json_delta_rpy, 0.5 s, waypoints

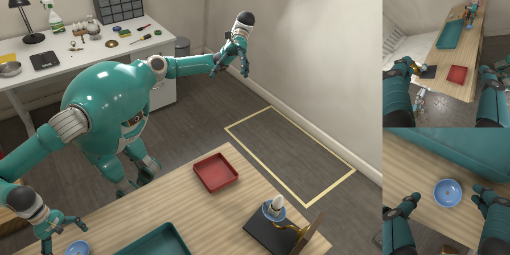R 305 -499 84, 43 4 -90, 10 -99 0, 101, tips 0 -60 146, 12 59 147, -12 59 147. L 469 207 421, 18 -85 -50, -90 7 -44, 126, tips 0 75 145, 12 -74 147, -12 -74 147. Base. Camera 808 -555 968, -38 59 -71, 83 56 1

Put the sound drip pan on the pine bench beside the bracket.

{"right": {"position": {"x": 0.7, "y": -1.3, "z": -62.8}, "rotation": {"roll": 0.1, "pitch": -0.1, "yaw": -0.1}, "grip": 0.81, "thumb": {"thumb_x": 0.0, "thumb_y": -0.2, "thumb_z": 0.0}, "index": {"index_x": 0.0, "index_y": 0.0, "index_z": -0.2}, "middle": {"middle_x": 0.0, "middle_y": 0.0, "middle_z": -0.2}}, "left": {"position": {"x": -0.1, "y": 0.1, "z": 0.2}}}
